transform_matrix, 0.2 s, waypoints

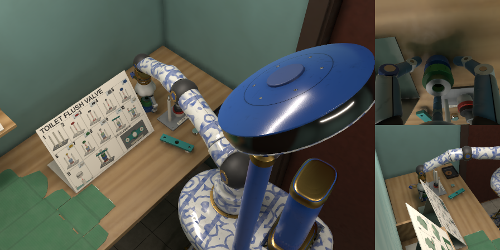R 658 -244 26, 0 0 -100, -68 -73 0, 73, tips 0 -44 147, 38 22 147, -38 22 146. Base. Camera -244 680 1472, 37 -50 -78, -80 -59 0
matrix: 0.732 -0.682 -0.002 0.658 -0.682 -0.732 -0.003 -0.244 0.001 0.004 -1.000 0.026; gripper: 0.073; thumb: 0.000 -0.044 0.147; index: 0.038 0.022 0.147; middle: -0.038 0.022 0.146
base: 0.000 0.000 0.000

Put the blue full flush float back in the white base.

matrix: 0.731 -0.682 -0.001 0.658 -0.682 -0.731 -0.004 -0.245 0.001 0.003 -1.000 0.026; gripper: 0.060; thumb: 0.000 -0.036 0.147; index: 0.031 0.018 0.147; middle: -0.031 0.018 0.146
